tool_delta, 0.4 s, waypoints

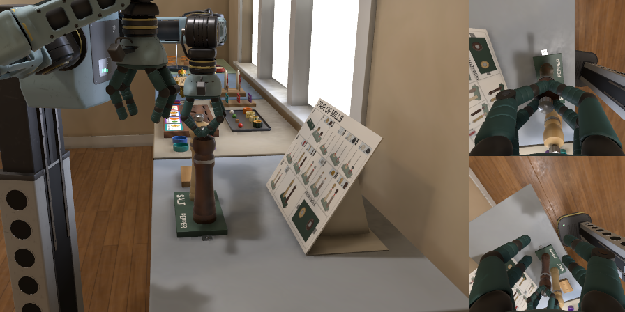R -160 200 873, 0 100 0, -95 0 32, 48, tips 18 -32 131, 19 32 131, -19 32 131, -19 -32 131. L -68 296 1094, 0 100 0, -100 0 0, 0, tips 19 7 126, 19 -3 124, -19 -18 131, -19 15 131. Base. Camera 542, 0 31 95, 100 -1 0

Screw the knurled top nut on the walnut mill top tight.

R499500500500500500499t500500499i500500500m500500500r500500500 L500504500500500524514t500510504i500487505m500505499r500495499 B500500500
